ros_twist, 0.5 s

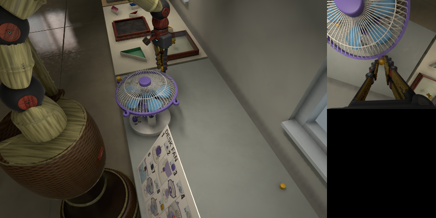R 458 401 1016, 0 -1 -100, -70 71 -1, 17. Base. Camera 569 -473 1684, -9 66 -75, 99 9 -5

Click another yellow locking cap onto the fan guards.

twist: {linear: {x: -0.002, y: -0.003, z: -0.031}, angular: {x: 0.00, y: 0.00, z: 0.00}}
gripper: {position: 0.007}
cmd_vel: {linear: {x: 0.000, y: 0.000}, angular: {z: 0.000}}
